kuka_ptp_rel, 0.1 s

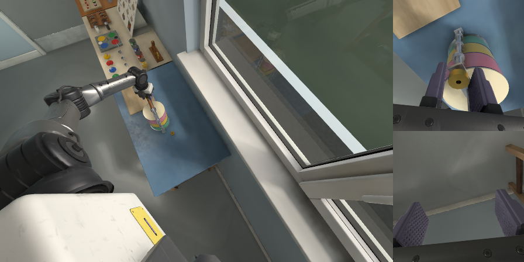R joints -36 29 -95 93 -41 -72 135, -288 -111 166, 0 0 -100, 42 91 0, 94. L joints 1 57 -18 68 63 -65 -153, 353 622 204, 0 0 -100, 60 -80 0, 33. Torso joints 678. Base. Head 46 69. Camera 199 40 1001, 25 26 -93, 72 -69 0

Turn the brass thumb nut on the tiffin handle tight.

L: PTP_REL {A1 -0.46, A2 0.41, A3 0.54, A4 0.82, A5 0.11, A6 -0.44, A7 2.28}
L: GRIP(41.0)
